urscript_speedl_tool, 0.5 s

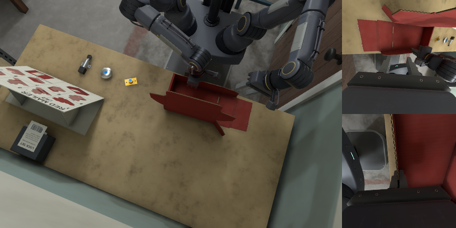R 110 1015 421, -1 100 0, -29 0 -96, 3. L 284 839 319, -42 90 13, -86 -44 26, 42. Base. Camera 1049, 1 97 26, 100 -1 0

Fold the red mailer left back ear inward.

speedl(in_tool([-0.003, 0.000, 0.000, 0.00, 0.00, 0.00]), a=5) # right
rq_move(255) # right
speedl(in_tool([0.000, 0.004, 0.001, 0.00, 0.00, 0.00]), a=5) # left
rq_move(157) # left
set_base([-0.002, -0.178, 0.000])
